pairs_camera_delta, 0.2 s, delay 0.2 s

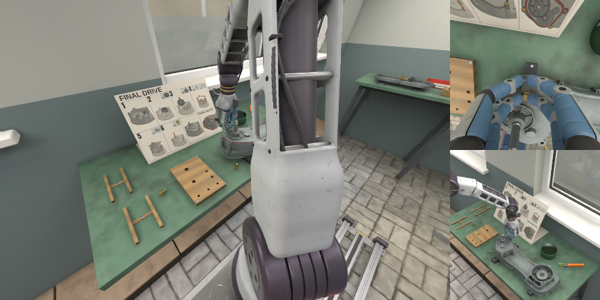R 3 -115 706, -5 75 66, 64 -48 60, 3, tips 18 -10 147, 18 10 147, -18 11 147, -18 -11 147. Base. Head -39 40. Camera 490, 0 -77 -64

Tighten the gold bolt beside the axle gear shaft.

position x=+6 y=-3 z=+4 rotation rx=+0.8 ry=+20.8 rz=+15.7 grip=+1 thumb thumb_x=+0 thumb_y=+0 thumb_z=+0 index index_x=+0 index_y=+0 index_z=+0 middle middle_x=+0 middle_y=-1 middle_z=+0 ring ring_x=+0 ring_y=+1 ring_z=+0 | base forward=+0 left=+0 turn_left=+0.0
